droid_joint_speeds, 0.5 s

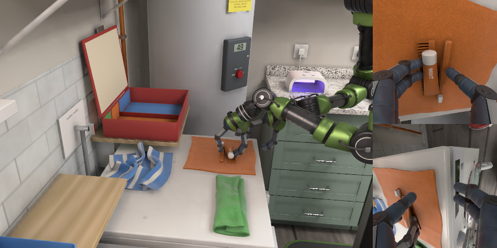R joints -39 -26 117 -62 -43 -112, 425 -87 25, 53 0 -85, -85 0 -53, 62, tips 0 -40 145, 12 39 146, -12 39 146. L joints -31 3 102 -27 -61 -146, 533 17 33, 18 1 -98, 98 0 18, 38, tips 0 27 145, 12 -28 146, -12 -27 147. Torso joints 670. Base. Camera 557 1081 628, 11 -90 -42, -99 -13 1

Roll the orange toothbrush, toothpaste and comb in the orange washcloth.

[0.00, 0.00, 0.00, 0.00, 0.00, 0.00, 0.50, 0.000, 0.000, 0.000, 0.000, 0.000, 0.000, 0.000, 0.000, 0.000, 0.01, -0.04, 0.18, 0.02, -0.08, -0.06, 0.59, 0.000, 0.011, 0.000, 0.000, -0.005, 0.001, 0.000, -0.008, 0.000, 0.000, 0.000, 0.000, 0.000]
